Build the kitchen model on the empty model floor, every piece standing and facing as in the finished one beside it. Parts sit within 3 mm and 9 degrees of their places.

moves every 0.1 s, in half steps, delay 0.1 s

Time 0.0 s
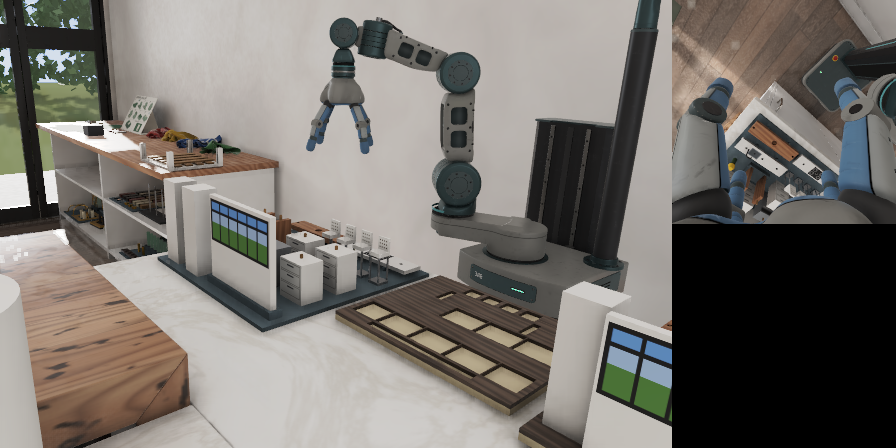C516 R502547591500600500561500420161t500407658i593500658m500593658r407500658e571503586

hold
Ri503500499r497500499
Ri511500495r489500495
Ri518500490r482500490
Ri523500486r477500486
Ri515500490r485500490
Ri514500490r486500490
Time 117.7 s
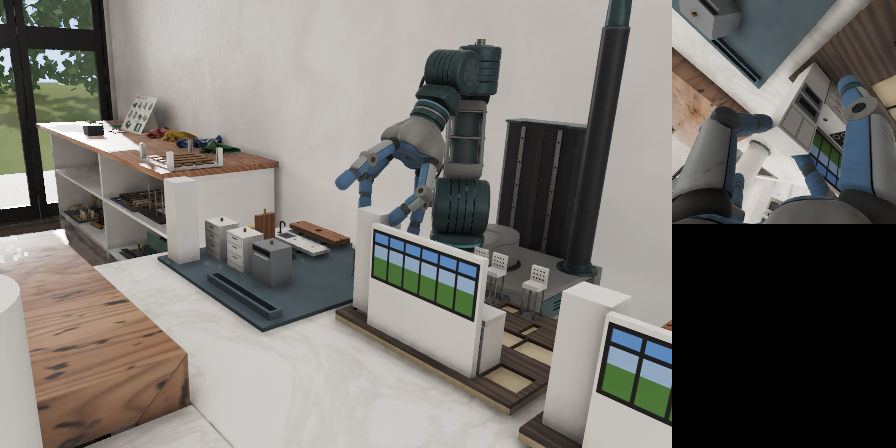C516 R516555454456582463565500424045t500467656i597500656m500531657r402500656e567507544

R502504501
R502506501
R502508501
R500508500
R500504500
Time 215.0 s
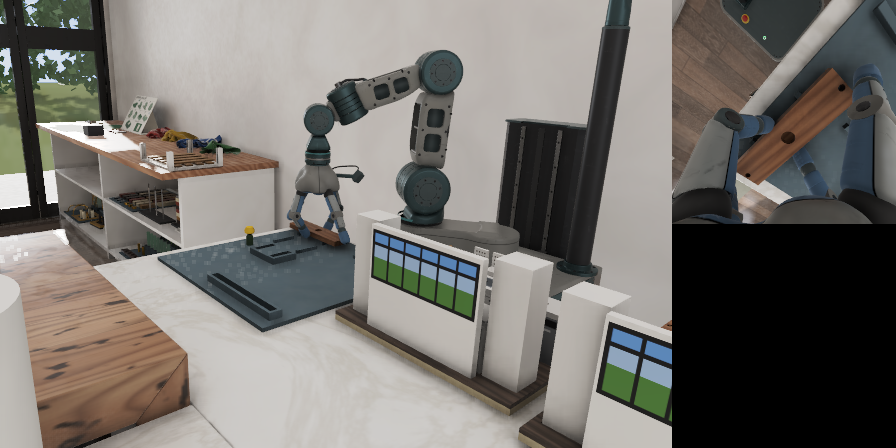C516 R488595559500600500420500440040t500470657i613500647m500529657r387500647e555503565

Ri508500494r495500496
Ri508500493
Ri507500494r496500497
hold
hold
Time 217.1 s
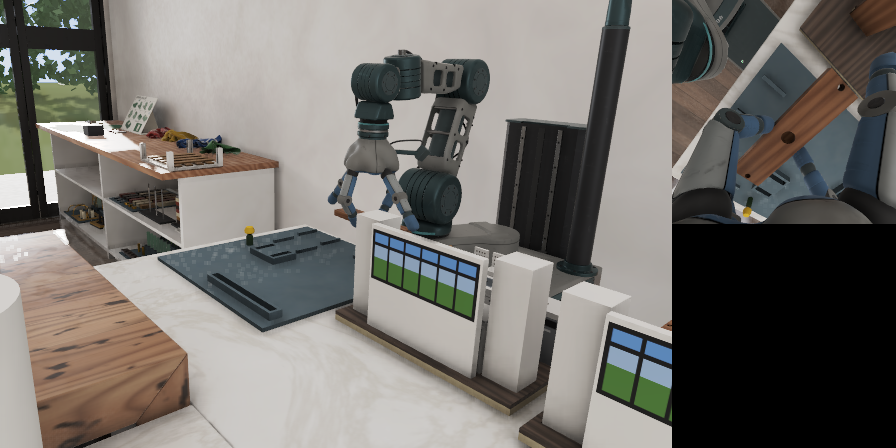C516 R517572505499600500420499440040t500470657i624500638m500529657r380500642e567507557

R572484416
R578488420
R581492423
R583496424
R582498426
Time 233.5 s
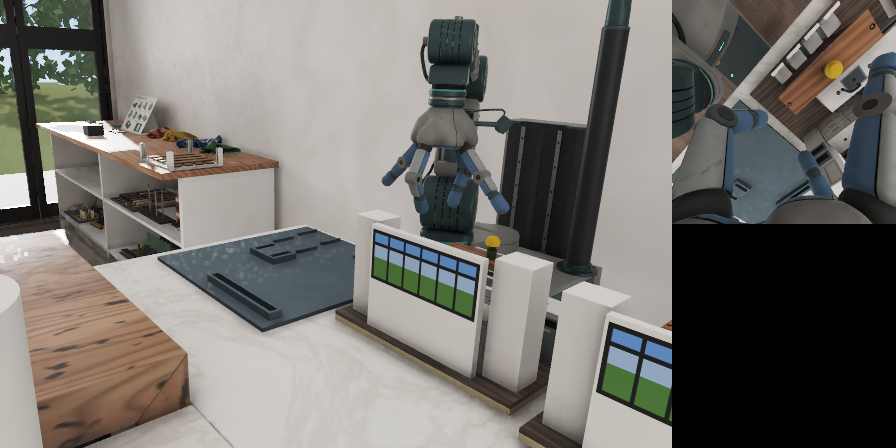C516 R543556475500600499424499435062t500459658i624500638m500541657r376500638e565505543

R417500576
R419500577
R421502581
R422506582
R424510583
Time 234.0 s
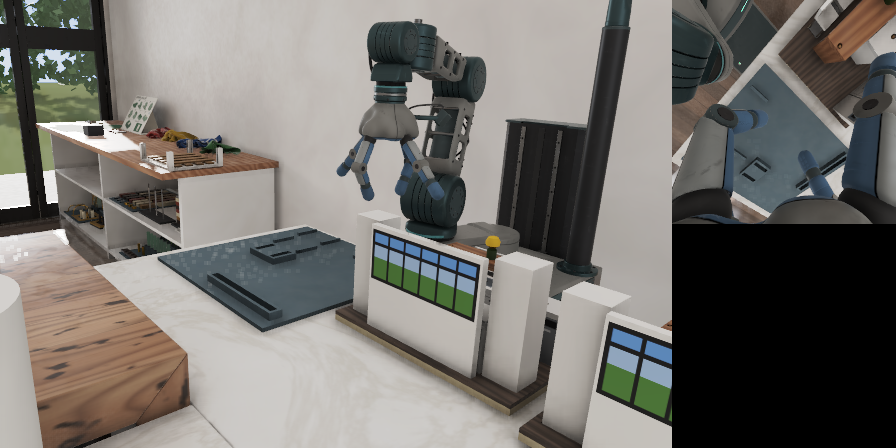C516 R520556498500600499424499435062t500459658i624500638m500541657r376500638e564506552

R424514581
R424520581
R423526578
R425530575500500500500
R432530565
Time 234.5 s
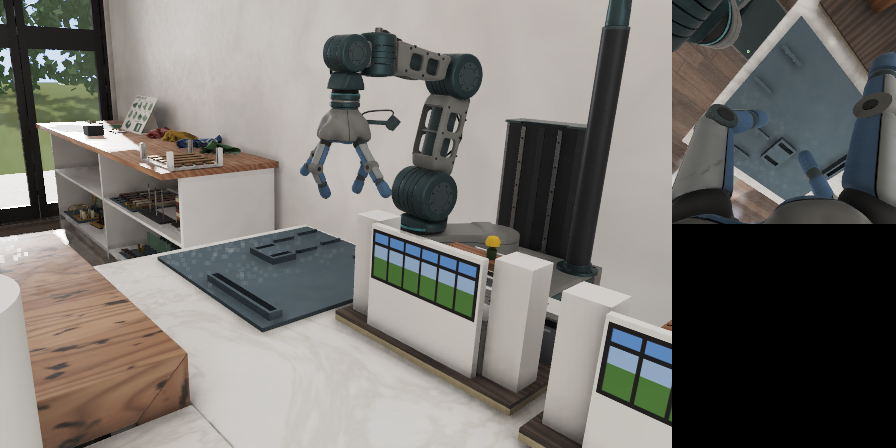C516 R500561519500600500424500435062t500459658i624500638m500541657r376500638e562504556

R446528552
R462528537
R477526523
R488518511
hold
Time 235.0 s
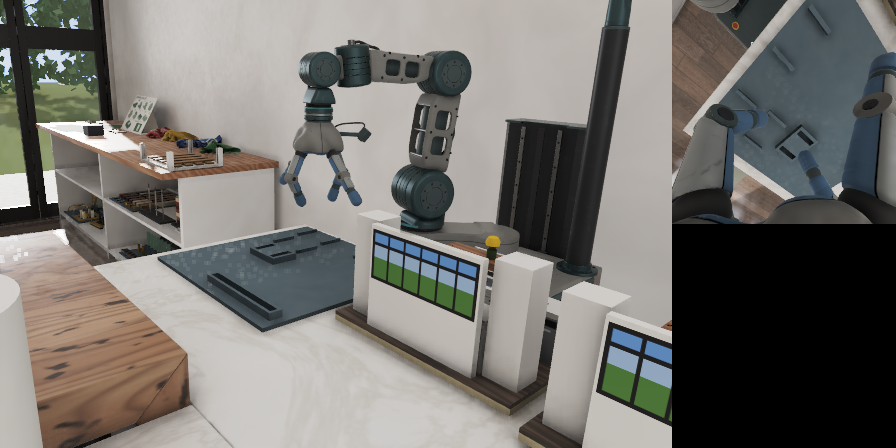C516 R489568530500600499424500435062t500459658i624500638m500541657r376500638e556503556

hold
hold
hold
hold
hold
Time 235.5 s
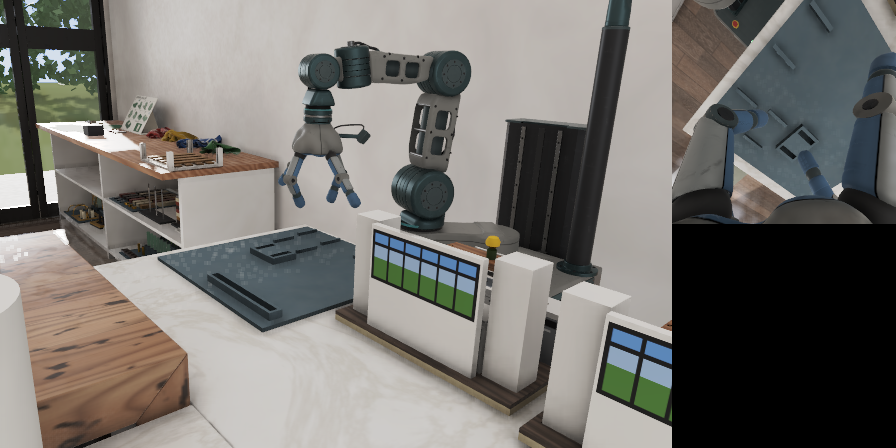C516 R488569530500600500424499435062t500459658i624500638m500541657r376500638e556503557

hold
hold
hold
hold
hold
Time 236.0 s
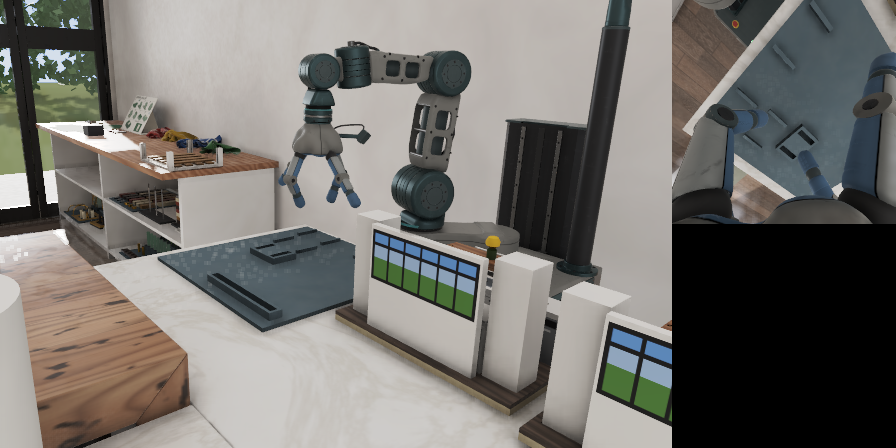C516 R488569530500600500424499435062t500459658i624500638m500541657r376500638e556503557

done
